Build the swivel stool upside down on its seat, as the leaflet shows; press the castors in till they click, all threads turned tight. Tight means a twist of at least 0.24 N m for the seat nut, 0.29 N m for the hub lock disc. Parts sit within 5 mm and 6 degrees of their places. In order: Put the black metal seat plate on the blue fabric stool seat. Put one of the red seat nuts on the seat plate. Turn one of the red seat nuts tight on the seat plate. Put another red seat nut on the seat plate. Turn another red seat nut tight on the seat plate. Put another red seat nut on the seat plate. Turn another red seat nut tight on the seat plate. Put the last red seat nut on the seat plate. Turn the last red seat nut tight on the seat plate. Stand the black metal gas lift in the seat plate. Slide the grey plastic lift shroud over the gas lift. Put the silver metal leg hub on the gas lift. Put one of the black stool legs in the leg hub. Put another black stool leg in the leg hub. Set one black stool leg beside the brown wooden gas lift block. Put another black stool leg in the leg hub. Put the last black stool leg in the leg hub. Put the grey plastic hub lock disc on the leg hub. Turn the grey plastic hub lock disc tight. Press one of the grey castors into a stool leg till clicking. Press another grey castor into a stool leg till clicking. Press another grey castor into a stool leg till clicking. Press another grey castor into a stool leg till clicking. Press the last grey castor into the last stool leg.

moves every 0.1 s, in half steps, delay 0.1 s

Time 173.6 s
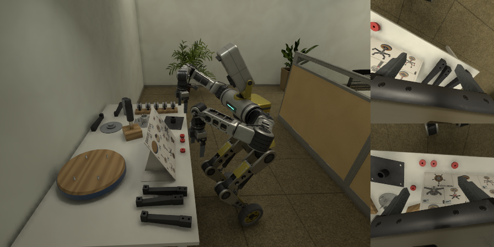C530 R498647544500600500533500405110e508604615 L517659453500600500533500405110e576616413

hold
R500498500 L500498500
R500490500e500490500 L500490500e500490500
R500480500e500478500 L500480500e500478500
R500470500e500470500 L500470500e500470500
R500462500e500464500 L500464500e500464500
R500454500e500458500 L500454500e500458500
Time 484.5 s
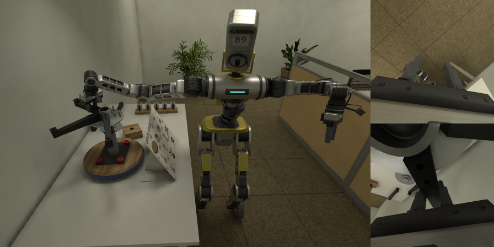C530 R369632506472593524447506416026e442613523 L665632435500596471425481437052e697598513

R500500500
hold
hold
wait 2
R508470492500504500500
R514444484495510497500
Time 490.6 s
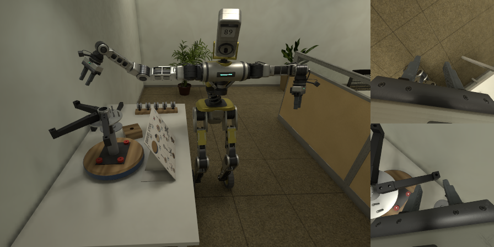C530 R358597526445581477425465557048e434597573 L668632520503596472432481429052e691597602

B448501482
B442501480
B438501479
R498500502 B437501478
L500500500 B438501479
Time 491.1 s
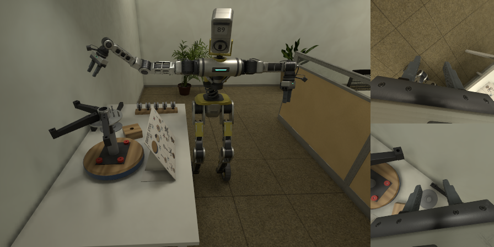C530 R352597570444581481430466562048e431597611 L661632543501596471427481434052e690597622

B441501480
B447501482
R501500496 B455501484
B465501487
R501500496 B476500491
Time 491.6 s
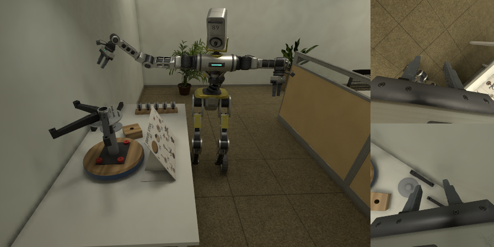C530 R348597617443581485434466567048e431597651 L655632567499596471423481439052e689597643

B488500496
hold
hold
hold
hold
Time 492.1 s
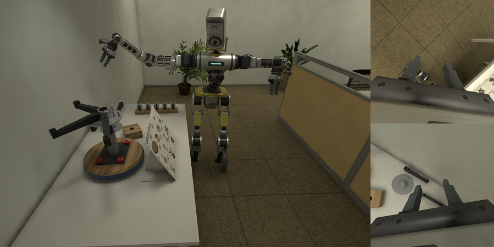C530 R348597626442581486435466568048e431597660 L654632571499596471422481441052e690597648

hold
hold
hold
R500506500 L500506500
R500516500e500516500 L500516500e500516500
R500526500e499528498 L500526500e500530500
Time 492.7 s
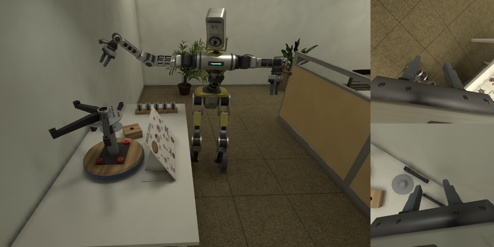C530 R348597626442581486435466568048e431597660 L654633571499596471422481441052e690597648

R500532500e499536498 L500534500e500538500
R500540500e501540502 L500540500e500538500
R500550500e502546506 L500550500e501542502
R500552500e502548506 L500550500e501544502
R500548500e501546502 L500548500e501544502
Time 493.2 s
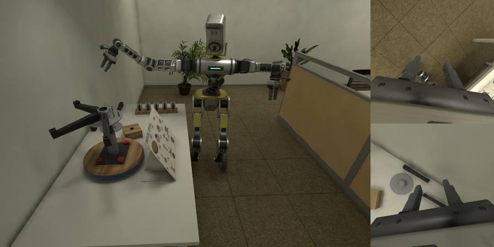C530 R348608627442581486435466568048e431607661 L654643571499596471422481441052e690607648

R500546500e500546500 L500546500e500544500
R500544500e500544500 L500544500e500546500
R500542500e500544500 L500542500e500546500
R500542500e499544498 L500542500e500544500
R500546500e500546500 L500546500e500544500
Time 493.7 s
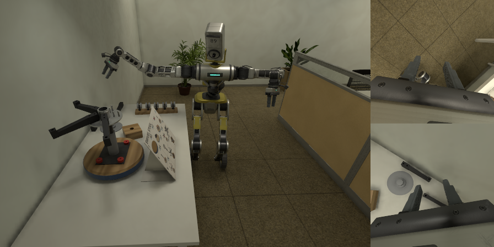C530 R348621627442581486435465568048e431620661 L654656571499596471422481441052e690620648

R500548500e501546502 L500546500e500544500
R500544500e500544500 L500544500e500544500
R500542500e499542498 L500542500e500544500
R500542500e500542500 L500542500e500544500
R500542500e500542500 L500540500e500542500
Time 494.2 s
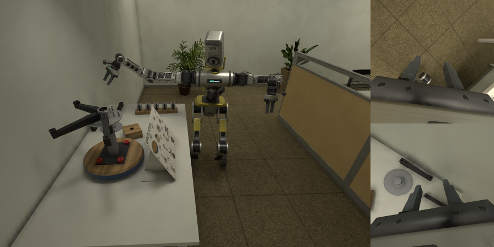C530 R348633626442581486435466568048e431632661 L654669571499596471422481441052e690632648

R500540500e499540498 L500540500e500540500
R500536500e499538498 L500538500e500538500
R500538500e500538500 L500538500e500538500
R500540500e500540500 L500540500e500540500
R500540500e500540500 L500540500e500542500
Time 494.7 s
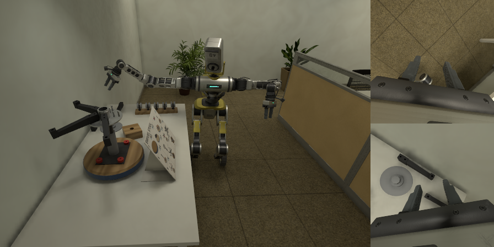C530 R348644626442581486435466568048e431643661 L654680571499596471422481441052e690643648

R500538500e499540498 L500538500e500542500
R500532500e498538494 L500532500e499540498
R500524500e498530492 L500524500e501534496
R500514500e499518496 L500514500e499520498
hold
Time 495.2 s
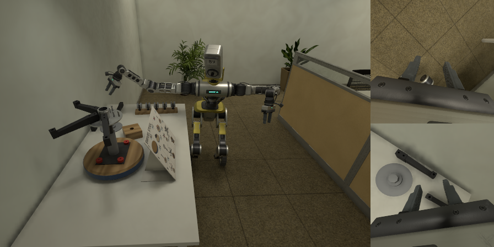C530 R348653627442581486435466568048e431653660 L654689571499596471422481441052e690654648

hold
hold
hold
R500506500516478505500
R498512501532458509500
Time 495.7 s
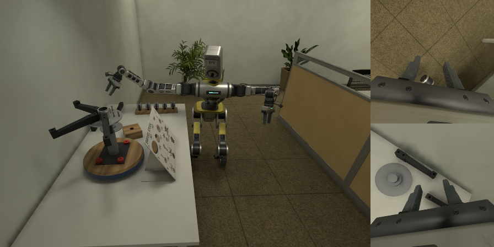C530 R348654626442580486434464566048e431654660 L654689571499596471422481441052e690655648

R498514501537450511500
R498512501537450511500
R497512503539450510500
R498512501539450510500
R498514501539450510500
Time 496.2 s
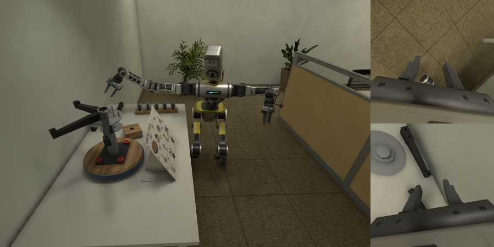C530 R348657627440579487420442513048e432655664 L654689571499596471422481441052e690655648

R498514501539450511500
R498514501539450510500
R498512501539452510500
R498512501539452510500
R498512501538452509500e502504506
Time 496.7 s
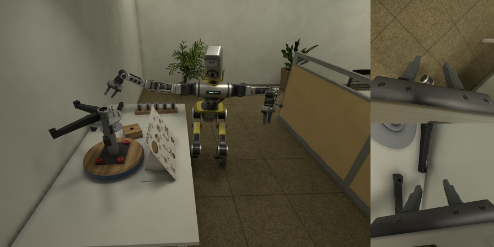C530 R347661627438577488434440454048e433655668 L654689571499596471422481441052e690655648

R496514501540452508500
R497512499541452510500
R498512501541452510500
R499512503541452510500
R498514501540452508500
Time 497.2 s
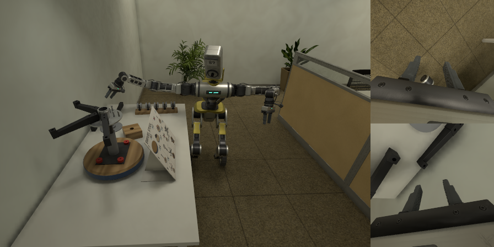C530 R346664627436576489470462412048e434655671 L654690571499596471422481441052e690654648

R498512501542452507500
R498512501543452509500
R498512501541452510500
R496512501542454507500
R498512501542454507500
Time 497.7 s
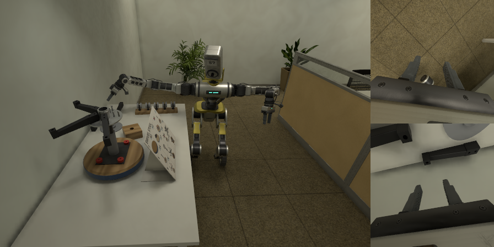C530 R346668627434575490516500401048e435654674 L654690571499596471422481441052e690654648

R498514501543454509500
R497514503543454509500
R498512501542454507500e504500505
R498512501544454507500
R498512501545454509500
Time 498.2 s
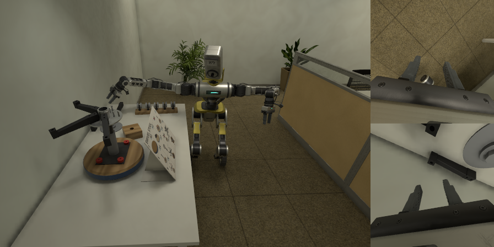C530 R345671628433573491554540426048e436652676 L654690571499596471422481441052e690654648

R498512501545454509500
R498512501544456507500
R498512501544456507500
R498512501544454507500
R498512501544456507500
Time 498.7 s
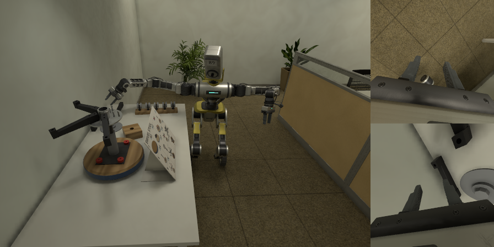C530 R345675628431572493571566477048e436650678 L654690571499596471422481441052e690655648

R498512501545456509500
R498512501547456508500
R499512503546456506500
R498512501546456506500e501498502
R496512501546458506500
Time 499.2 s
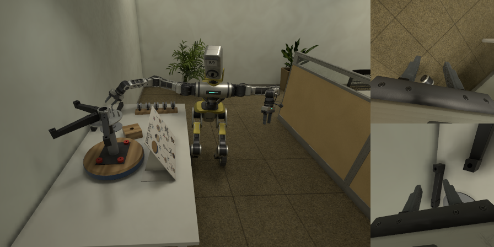C530 R344678628429570494564568537048e437646679 L654690571499596471422481441052e690655648

R497514499546458506500
R498514501546456506500
R499512503546456506500
R496512501548458506500
R496510499548458506500
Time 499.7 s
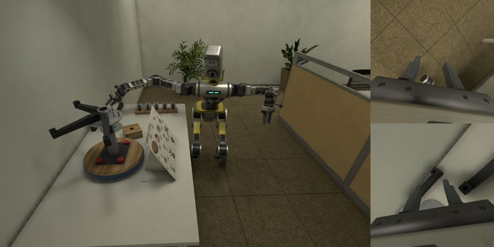C530 R343682628427568495534543583048e437644679 L654690571499596471422481441052e690654648

R496510499546458506500
R492512502546460506500
R481520500541466504500
R472526498532472502500
R480520498518484503500
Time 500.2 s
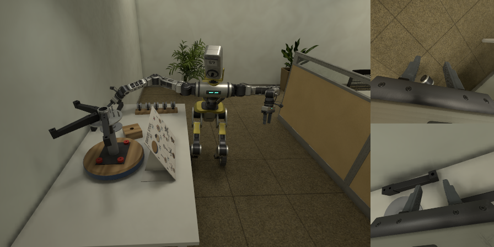C530 R340686628425567496499505600048e437641677 L654690571499596471422481441052e690654648

R494506500
hold
R501498502500500500500
hold
R500500500
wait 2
R499500498
hold
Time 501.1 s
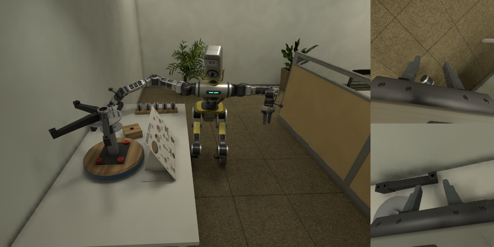C530 R338688628425566496494500600048e436642675 L654690571499596471422481441052e690654648

R499500498
hold
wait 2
R475528500
R447554498500502500500
R442558496
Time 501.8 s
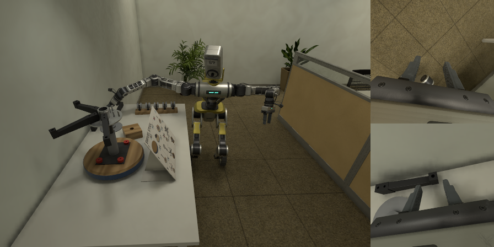C530 R336690628425566496494499600048e435643672 L654690571499596471422481441052e690654648

R449546498500502500500
R458538499
R466530498
R481514500
R493504498
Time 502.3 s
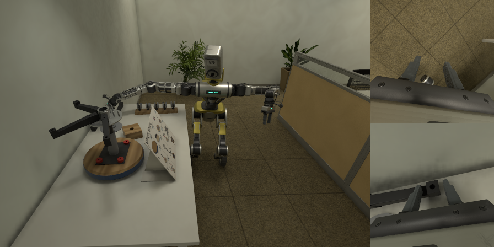C530 R323702627425566497496500600048e430651654 L654690571499596471422481441052e690654648

hold
hold
R501498502500500500460
R501498502500500500460
R500500500500500500464
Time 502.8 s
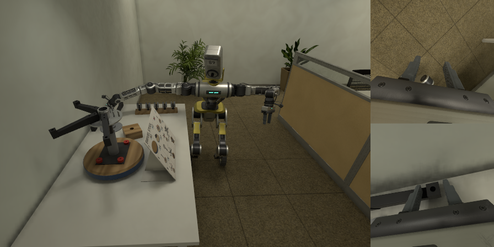C530 R322703627425566497496499600036e430652652 L654690571499596471422481441052e690654648

hold
hold
hold
R502464499
R506430498500496500500
R527420498498486501500
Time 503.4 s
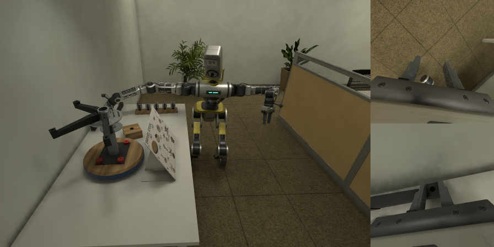C530 R322698627425566497495499600027e430651654 L654689571499596471422481441052e690654648

R550428492496476501500e518478595
R572436487498470501500
R588450480498468501500
R598466471498466501500
R604482464497466499500
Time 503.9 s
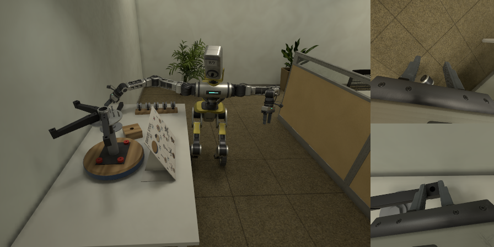C530 R340681624428566479471499596027e436645677 L654689571499596471422481441052e690655648

R605492460499466498500e536498560
R606498457499466498500
R605504455497464497500
R605506454497464497500
R605510454499466498500e524504530
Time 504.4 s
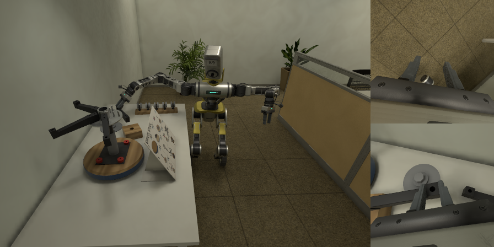C530 R368679613439566457441499581027e446642693 L654690571499596471422481441052e690654648

R607514453499466498500e521508525
R605520454499466498500e517510520
R603526454499464496500
R584548460499464496500
R558574471497466499500
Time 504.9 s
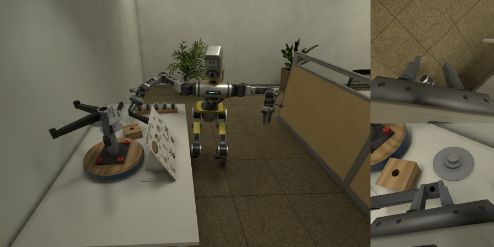C530 R396684601456566440418498558027e451644699 L654690571499596471422481441052e690655648

R532562481497476499500
R513526494
hold
hold
R500514500499500498500
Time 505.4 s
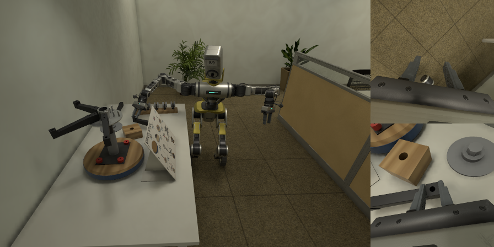C530 R402694598465566434411499546027e451646699 L654690571499596471422481441052e690655648

R500528500
R502532499
R502526499499500496500
R502522499e493492492
R501518502e496488495
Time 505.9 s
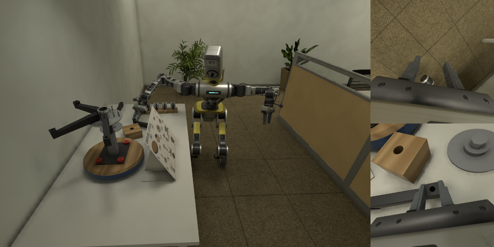C530 R402701598465566434411500546027e450647698 L654689571499596471422481441052e690655648

R501510502e499492498
hold
hold
hold
R500502500500500500521
hold
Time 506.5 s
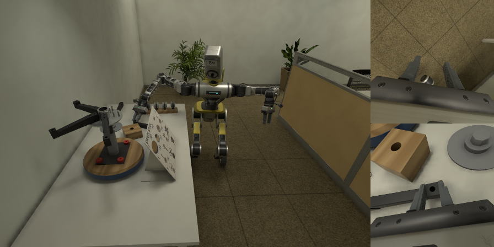C530 R402703598465566434411500546027e450645697 L654690571499596471422481441052e690655648

hold
hold
hold
hold
R509478522500504500500e520466517
R515458546501514497500e540450531
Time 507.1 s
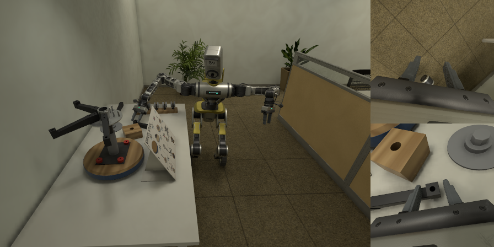C530 R402703598465566434411500546048e450645697 L654690571499596471422481441052e690655648

R498460553503534495500e535478529
R474476550503552491500e519510519
R457484550501560491500e504516507
R453486549501562491500e492516496
R450488548499564490500e483514487
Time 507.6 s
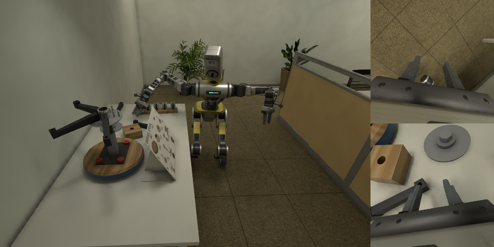C530 R398695611448570450433503574048e456641703 L654690571499596471422481441052e690655648

R452490547499564490500e481504485
R455490548497562490500e479500480
R455490548497562490500e476500476
R455490548497562490500e475498474
R458490547495562491500e474500471
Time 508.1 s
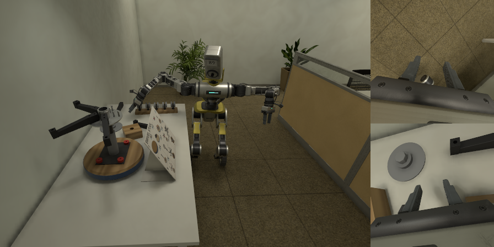C530 R385691625436575485487509599048e451643698 L654690571499596471422481441052e690655648

R460490546494562494500e473504469
R458488547494562494500
R460490546492562494500
R462490546492562496500
R462490546492562496500
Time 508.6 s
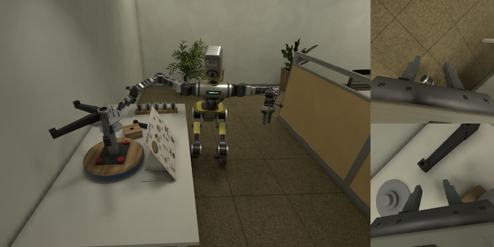C530 R374689638442580517545514588048e444643690 L654690571499596471422481441052e690655648

R462488544491562499500e474510460
R462488544490562501500
R462488544490560501500
R462488544492560501500
R463492541492560502500
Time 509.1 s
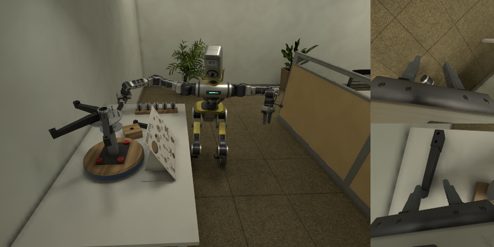C530 R363685650461584539587519546048e437644678 L654690571499596471422481441052e690655648

R468514544493552504500
R474530544495542504500
R484522528497524503500
R494508508
hold
